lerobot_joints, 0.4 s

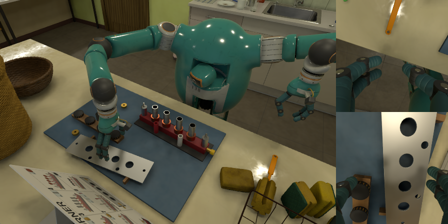R joints 90 61 -68 80 -89 91 -138, 561 -261 77, 4 0 -100, 100 -4 4, 111, tips 0 -65 146, 12 63 147, -12 63 146. L joints 126 102 -94 129 -64 91 -37, 319 314 191, 0 0 -100, 3 -100 0, 32, tips 0 25 145, 12 -24 147, -12 -24 147. Torso joints 469. Base. Camera 970 66 683, -71 -21 -67, -31 95 2
{"right_j1.pos": 90.1, "right_j2.pos": 60.7, "right_j3.pos": -67.6, "right_j4.pos": 80.4, "right_j5.pos": -89.0, "right_j6.pos": 90.7, "right_j7.pos": -138.4, "right_grip.pos": 88, "right_thumb_x.pos": 0.0, "right_thumb_y.pos": -64.7, "right_thumb_z.pos": 145.5, "right_index_x.pos": 11.5, "right_index_y.pos": 63.2, "right_index_z.pos": 146.6, "right_middle_x.pos": -11.5, "right_middle_y.pos": 63.5, "right_middle_z.pos": 146.2, "left_j1.pos": 125.9, "left_j2.pos": 102.5, "left_j3.pos": -93.8, "left_j4.pos": 129.5, "left_j5.pos": -64.2, "left_j6.pos": 91.4, "left_j7.pos": -37.1, "left_grip.pos": 25, "left_thumb_x.pos": 0.0, "left_thumb_y.pos": 24.9, "left_thumb_z.pos": 145.4, "left_index_x.pos": 11.5, "left_index_y.pos": -23.9, "left_index_z.pos": 146.7, "left_middle_x.pos": -11.5, "left_middle_y.pos": -24.0, "left_middle_z.pos": 146.6, "t1.pos": 469.1, "forward.pos": 0.0, "left.pos": 0.0, "turn_left.pos": 0.0}

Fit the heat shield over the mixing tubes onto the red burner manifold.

{"right_j1.pos": 90.1, "right_j2.pos": 60.6, "right_j3.pos": -67.5, "right_j4.pos": 80.1, "right_j5.pos": -88.9, "right_j6.pos": 90.9, "right_j7.pos": -138.6, "right_grip.pos": 80, "right_thumb_x.pos": 0.0, "right_thumb_y.pos": -57.7, "right_thumb_z.pos": 146.5, "right_index_x.pos": 11.5, "right_index_y.pos": 57.3, "right_index_z.pos": 147.5, "right_middle_x.pos": -11.5, "right_middle_y.pos": 56.4, "right_middle_z.pos": 147.2, "left_j1.pos": 125.8, "left_j2.pos": 102.4, "left_j3.pos": -93.8, "left_j4.pos": 129.4, "left_j5.pos": -64.3, "left_j6.pos": 91.4, "left_j7.pos": -37.1, "left_grip.pos": 25, "left_thumb_x.pos": 0.0, "left_thumb_y.pos": 25.0, "left_thumb_z.pos": 145.4, "left_index_x.pos": 11.5, "left_index_y.pos": -24.3, "left_index_z.pos": 146.6, "left_middle_x.pos": -11.5, "left_middle_y.pos": -23.8, "left_middle_z.pos": 146.5, "t1.pos": 469.2, "forward.pos": 0.0, "left.pos": 0.2, "turn_left.pos": 0.0}
